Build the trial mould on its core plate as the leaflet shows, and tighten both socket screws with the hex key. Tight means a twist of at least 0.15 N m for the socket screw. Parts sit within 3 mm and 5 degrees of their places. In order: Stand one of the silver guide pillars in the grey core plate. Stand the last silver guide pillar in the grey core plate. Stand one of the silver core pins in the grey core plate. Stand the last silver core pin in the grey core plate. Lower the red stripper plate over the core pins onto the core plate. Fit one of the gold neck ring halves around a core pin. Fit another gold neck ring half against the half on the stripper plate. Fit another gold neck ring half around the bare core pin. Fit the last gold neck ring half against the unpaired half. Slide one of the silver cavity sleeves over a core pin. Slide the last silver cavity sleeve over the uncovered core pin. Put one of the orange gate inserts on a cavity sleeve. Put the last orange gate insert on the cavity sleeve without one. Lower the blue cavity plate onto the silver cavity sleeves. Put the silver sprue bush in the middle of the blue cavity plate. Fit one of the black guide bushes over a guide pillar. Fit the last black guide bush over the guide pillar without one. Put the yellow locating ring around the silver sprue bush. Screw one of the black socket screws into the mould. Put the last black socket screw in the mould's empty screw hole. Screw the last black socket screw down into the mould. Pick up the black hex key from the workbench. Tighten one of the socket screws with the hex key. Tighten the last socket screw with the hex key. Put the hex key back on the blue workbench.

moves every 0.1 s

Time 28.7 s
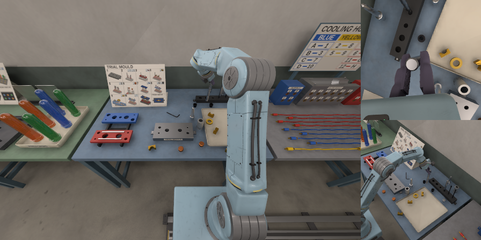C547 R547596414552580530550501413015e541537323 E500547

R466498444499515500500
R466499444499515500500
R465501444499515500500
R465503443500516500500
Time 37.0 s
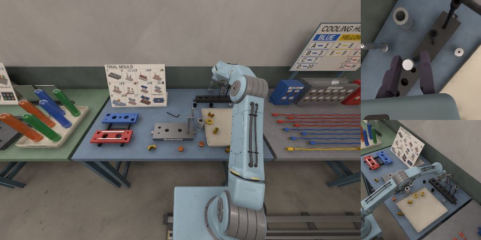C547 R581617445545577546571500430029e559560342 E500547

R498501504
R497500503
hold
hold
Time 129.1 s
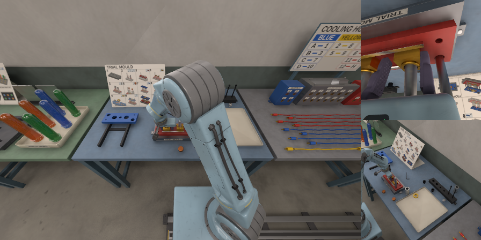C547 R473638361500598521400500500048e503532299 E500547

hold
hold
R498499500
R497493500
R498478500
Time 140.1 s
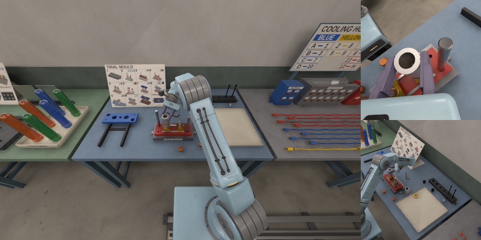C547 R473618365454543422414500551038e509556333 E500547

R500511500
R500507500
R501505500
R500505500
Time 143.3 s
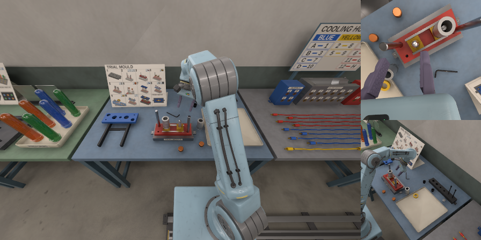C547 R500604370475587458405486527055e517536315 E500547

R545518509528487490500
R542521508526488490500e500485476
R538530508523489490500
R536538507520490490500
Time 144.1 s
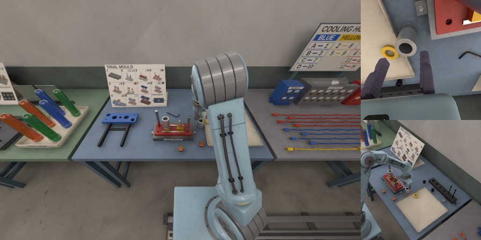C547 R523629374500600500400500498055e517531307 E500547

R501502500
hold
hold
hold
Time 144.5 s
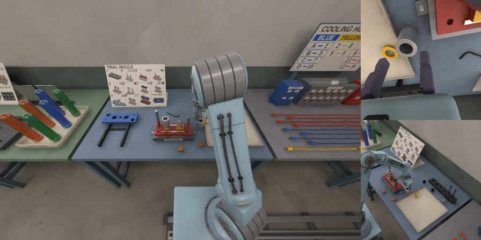C547 R523629374500600500400500498055e517531307 E500547

R501513500
R502525501
R501527501500501500500
R501520500500501500487
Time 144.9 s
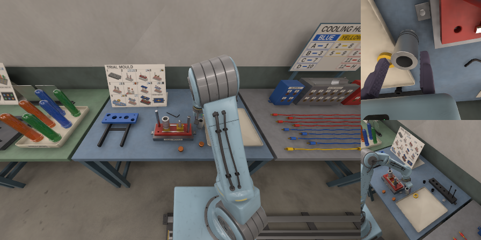C547 R524638374500600500400500499055e516534312 E500547

R503511500
R504504500
R503500500
hold
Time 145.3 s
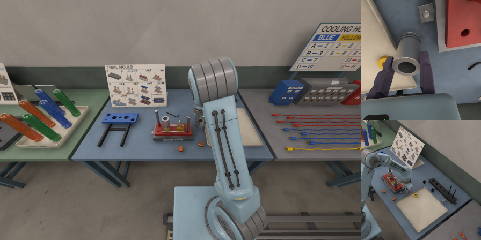C547 R525640374500600500400500499042e516535313 E500547

hold
R500500500500500500460
hold
hold
hold
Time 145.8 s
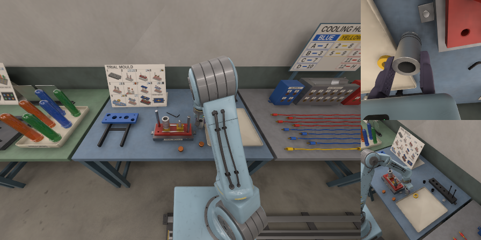C547 R525640374500600500400500499040e516535313 E500547

hold
hold
hold
hold
R500485500
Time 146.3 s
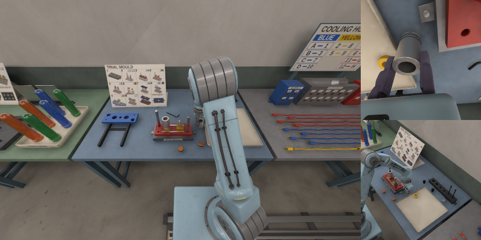C547 R525640374500600500400500499039e516535313 E500547

R499468499500499500500
R498451498501498500500e505483474
R495441497500496500500
R489437495500492500500
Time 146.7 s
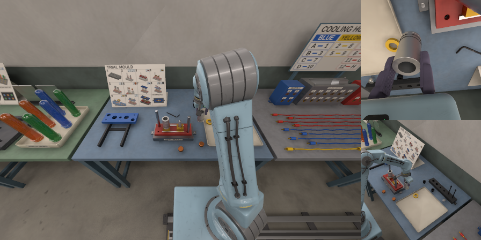C547 R524617373500600501400500494039e519528303 E500547

R484438493500488500500
R476444489500483499500
R469451485500478500500
R463468483499473500500
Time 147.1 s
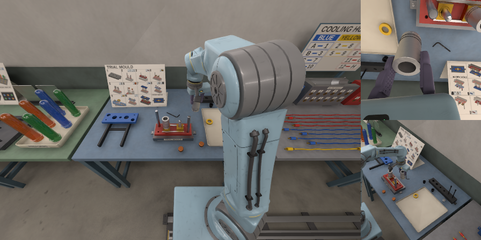C547 R512594368500600501406500467039e524522291 E500547

R459486482499470500500
R459510482500471500500
R465529484500475500500
R476537490500483500500
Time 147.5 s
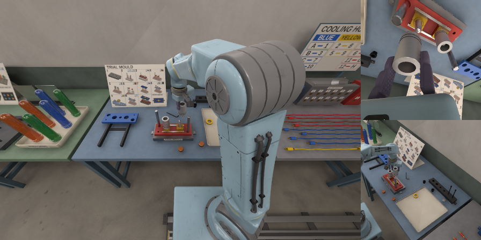C547 R496601361500600500427500432039e522521288 E500547

R489533496500493500500
R497520498500498500500
R500506500
R501499500501500500500
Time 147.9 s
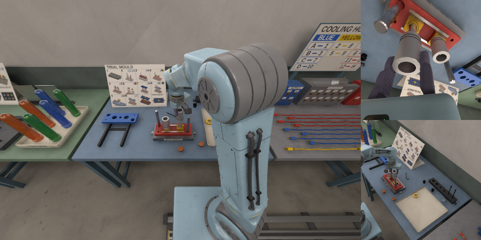C547 R494608361500600500429500429039e519523290 E500547

hold
hold
R500507500
R500514500e492504504
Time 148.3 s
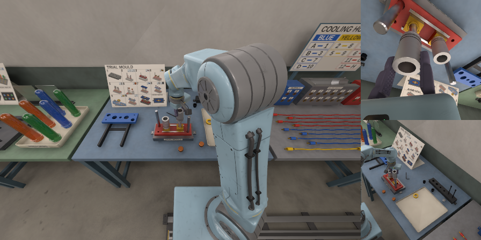C547 R494610361500600500429500429039e519523290 E500547

R500520500499500499500
R500522500
R500522501
R500520500
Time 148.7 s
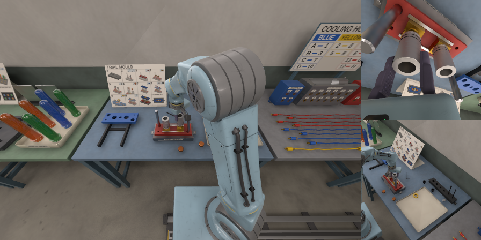C547 R494619361501600500429500429039e515525294 E500547

R500514500
R501508499
R500505500
R500504500
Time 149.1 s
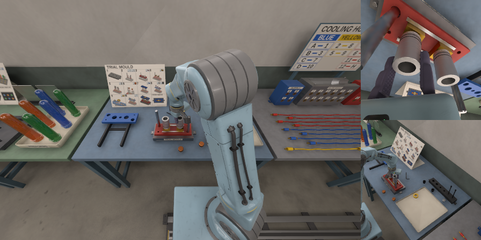C547 R494623361501600500429500429039e514526295 E500547

R500504500
R500503500
R500502500
hold
hold
R500500500
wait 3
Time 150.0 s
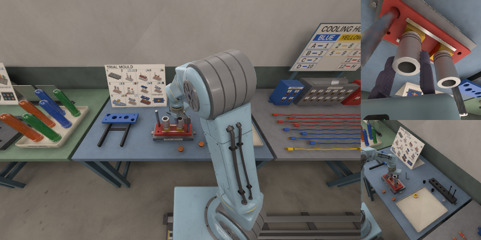C547 R494624361501600500429501429039e513527296 E500547

R500500500500500500514
R500500500500500500509
hold
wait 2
R499500498
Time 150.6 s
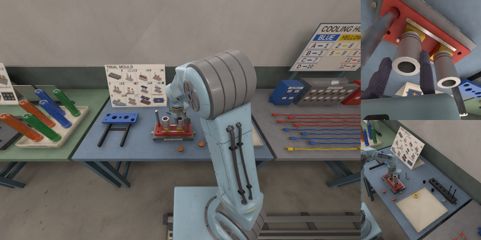C547 R494624361501600500429501429048e513527296 E500547

R498495498
R498482499
R500469498500501500500
R500458493500505500500
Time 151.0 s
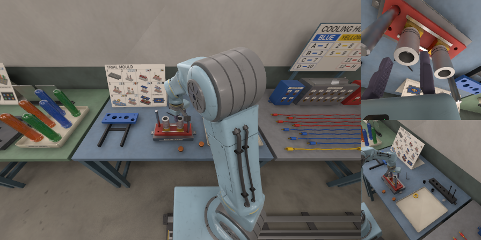C547 R494617360501600500429501430048e516524292 E500547

R500459486500511500500
R500472475500521500500
R500492467500528500496
R499509465500529501500
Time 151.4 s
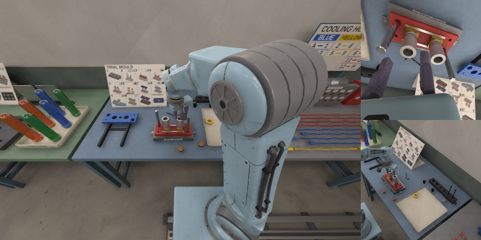C547 R494605350501600500412501453048e523519281 E500547

R499523467499528501500
R499537470499525500500
R500547475500520500500
R500554482500515500500
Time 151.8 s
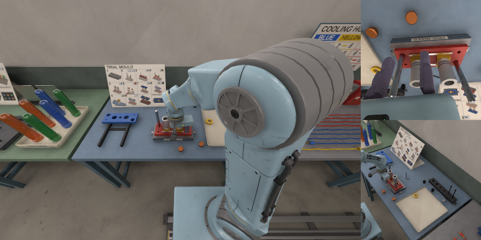C547 R493620337500600500401500489044e522519278 E500547

R500552489500510500500e471511517
R500545494500505500500e472513518
R500532497
R500516500
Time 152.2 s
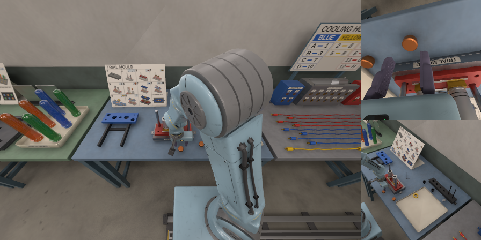C547 R493639333500600500400500499044e511524286 E500547

R500504500500500500500
hold
hold
R501510501
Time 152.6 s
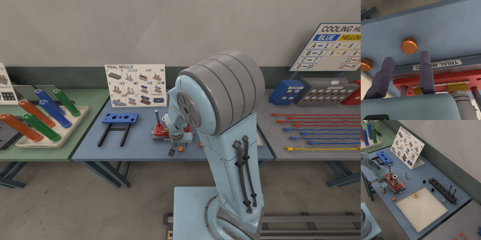C547 R493640333500600500400500499044e511524286 E500547

R503520502
R502523502
R501518501500500500487
R502510500
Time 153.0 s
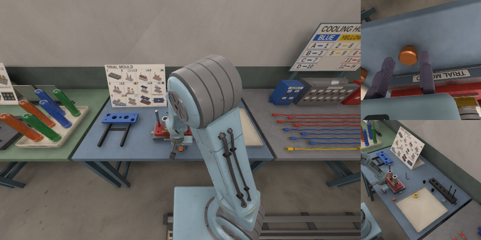C547 R494649334500600500400500499043e507528293 E500547

R505503500
hold
hold
hold
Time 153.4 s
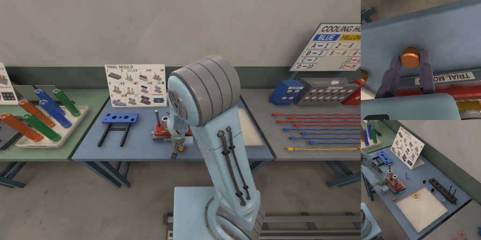C547 R495650334500600500400500499031e507528294 E500547

R500500500500500500469
hold
hold
hold
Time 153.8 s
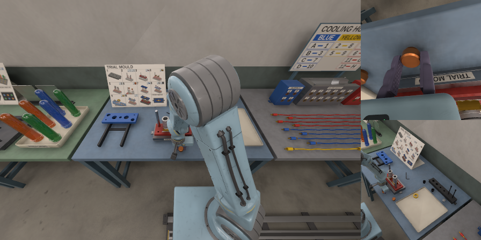C547 R495650334500600500400500499029e507528294 E500547

hold
hold
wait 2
R500489500
R500476501
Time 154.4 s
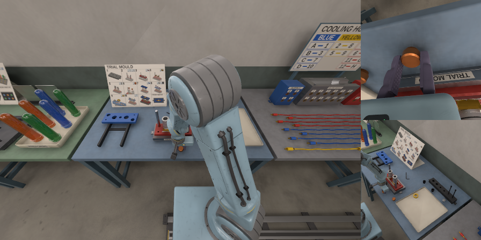C547 R495648334500600500400500499029e508527292 E500547

R501462503
R500453507
R500449514
R499450521
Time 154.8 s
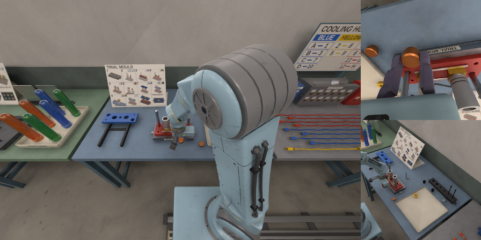C547 R495628337500600500400500499029e517521282 E500547

R499455530
R498461538500501501500
R498473545
R498486545
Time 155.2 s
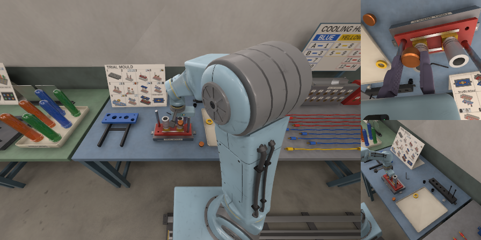C547 R495612353499600500400499500029e518521285 E500547

R498498536
R499506523e486510516
R499505511e491506508
hold
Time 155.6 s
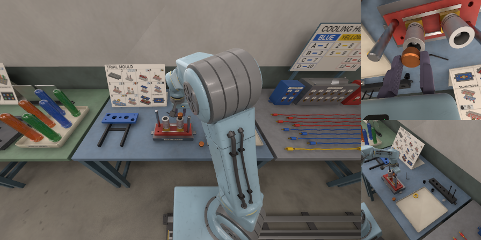C547 R495612364499600499400499500029e513525292 E500547

hold
R500500500
hold
R500502500500501499500
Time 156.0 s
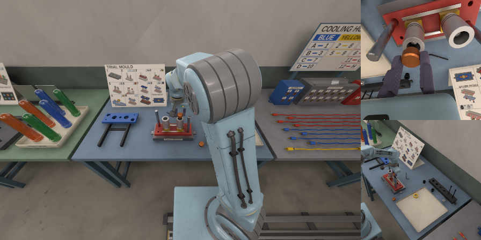C547 R495613364499600500400499500029e513525293 E500547

R499504501
R499506501
R500505501
R500505500
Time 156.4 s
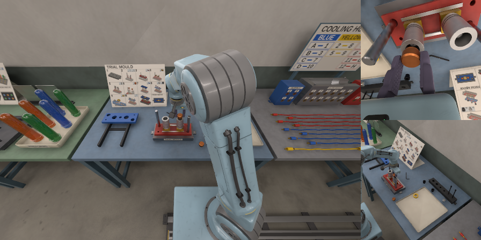C547 R494615364500600500400500501029e512526293 E500547

R500506500499500499500
R500506500
R500505500
R500505500
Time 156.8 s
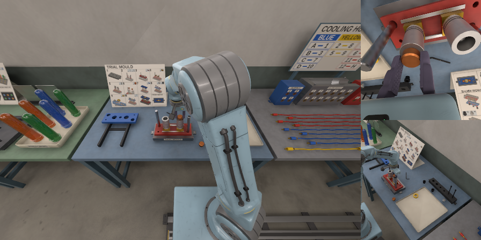C547 R494617364501600499400501500029e511527295 E500547

R500505500
R500503500
hold
hold
R500500500
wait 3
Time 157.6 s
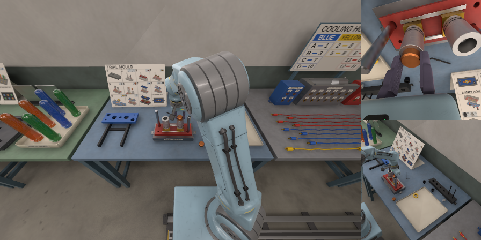C547 R494618364501600499400501501029e511527295 E500547

R500500500500500500514
R500500500500500500509
hold
hold
hold
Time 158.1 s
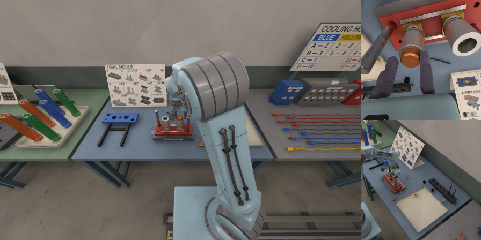C547 R494618364501600499400501501038e511527295 E500547

R498500500
R497496500
R498482500
R501468500500501500500
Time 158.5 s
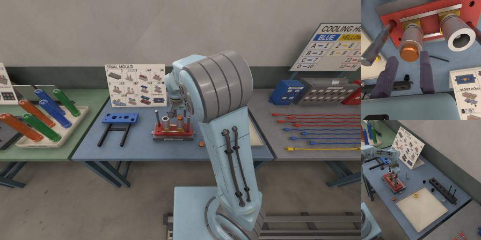C547 R494613364501600499400501501038e511527294 E500547

R504460498501504500500
R510463494500509500506
R521475488500519500500
R530490484500527500500
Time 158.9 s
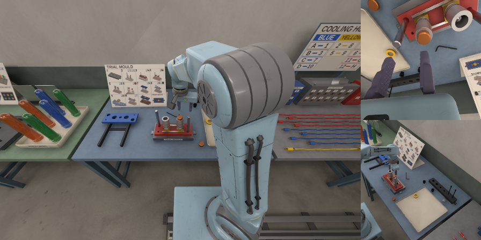C547 R500600361501600500403501522044e518522287 E500547

R533502481500530500500
R534511481500531500500
R533520481500530500500
R531529482500528500500
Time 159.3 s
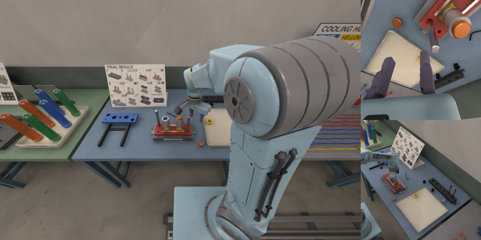C547 R515606352500600500423500564044e526518280 E500547

R529540484500526500500
R525547487500522500500e490504510
R518553490500517500500e480509521
R512555492500512500500
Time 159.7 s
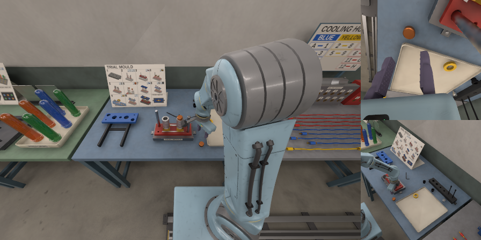C547 R524628346500600500446500584044e522520285 E500547

R508548496500506500500
R504536498500503500500
R501518500
hold
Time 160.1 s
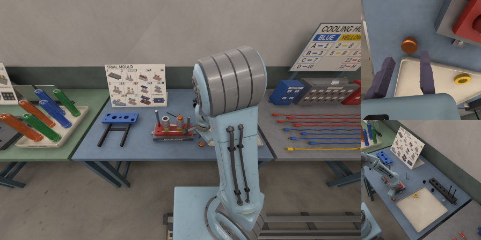C547 R526641346500600500449500586044e517525295 E500547

R500500500
R500500500
R500503500
R501512500500499500500
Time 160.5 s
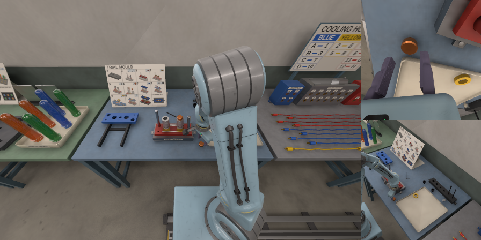C547 R526642346500600500449500586044e517525296 E500547

R502520500
R501521500
R500516499500500500488
R501509497
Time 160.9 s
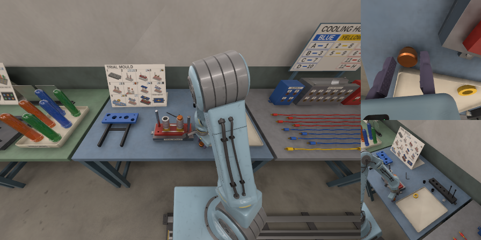C547 R526650345500600500449500586038e515529303 E500547

R503503496
R502499497
hold
hold
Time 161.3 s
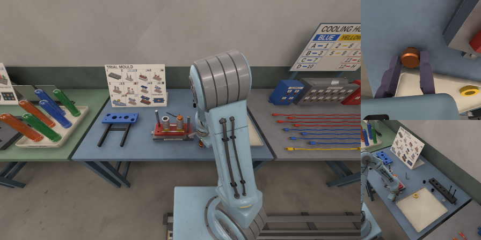C547 R527650344500600500449500586032e516529303 E500547

R500500500500500500468
hold
hold
hold
